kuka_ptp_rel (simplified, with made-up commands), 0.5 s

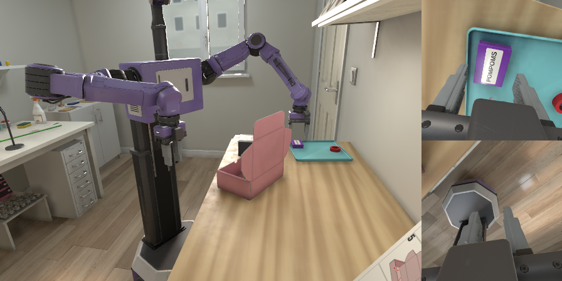R joints 121 69 53 131 -59 -93 85, 385 -248 968, 0 0 -100, 1 -100 0, 32. L joints 132 42 2 91 -31 -51 141, 495 446 881, -1 0 -100, 82 57 0, 66. Torso joints 779. Base. Camera 1029 -730 1305, -66 68 -33, 73 68 -5

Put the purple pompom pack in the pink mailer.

R: PTP_REL {A1 -0.17, A2 0.06, A3 -0.08, A4 -0.03, A5 -0.27, A6 0.19, A7 -0.13}
L: PTP_REL {A1 -4.82, A2 0.58, A3 2.21, A4 -1.91, A5 -1.96, A6 2.22, A7 0.03}
SET_torso({t1 1.2})
